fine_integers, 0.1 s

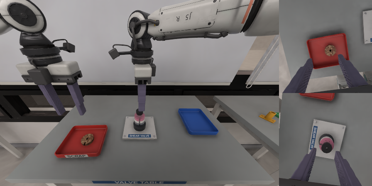R 467 -3 150, 0 0 -100, 100 6 0, 48. L 409 243 162, 0 0 -100, 0 -100 0, 65. Base. Camera 160 1 384, 86 1 -51, 1 -100 0
46749,-319,15047,21546,22839,29,4754,40862,24327,16241,-31395,-14,-27,6474,0,0,0

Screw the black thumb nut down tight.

45544,-3404,16808,19524,24515,-68,4754,40855,24307,16250,-31394,-16,-36,6474,-4,2,1
